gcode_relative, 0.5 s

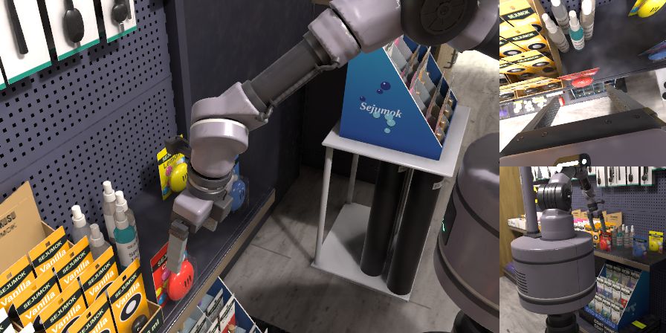R 557 354 163, 25 0 -97, 0 -100 0, 106. Camera 192 845 749, 37 -73 -57, -89 -46 0

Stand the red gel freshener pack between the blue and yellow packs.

G91 G1 X31.1 Y-2.0 Z-64.3 A0.0 B-0.2 C0.0 S106.2
